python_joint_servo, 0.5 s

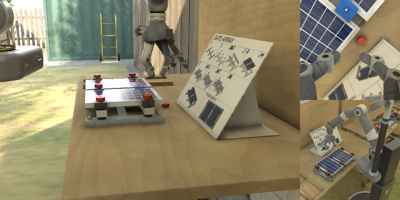R joints -13 29 7 105 -19 54 -39, 563 164 139, 0 -1 -100, 69 73 -1, 37, tips 0 -31 175, 30 124 157, 0 29 178, -30 124 157. Torso joints 803. Base. Camera 555 -1069 348, -2 97 -25, 100 1 -1
arm.servo_j([-0.225, 0.500, 0.115, 1.841, -0.335, 0.944, -0.680])
arm.gripper.move(0.037)
arm.move_thumb(0.000, -0.031, 0.175)
arm.move_index(0.030, 0.124, 0.157)
arm.move_middle(0.000, 0.029, 0.178)
arm.move_ring(-0.030, 0.124, 0.157)
torso.move(0.803)
base.move(0.000, 0.000, 0.000)

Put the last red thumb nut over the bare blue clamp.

arm.servo_j([-0.142, 0.678, 0.262, 1.741, -0.470, 0.875, -1.256])
arm.move_index(0.030, 0.124, 0.158)
arm.move_ring(-0.030, 0.124, 0.158)
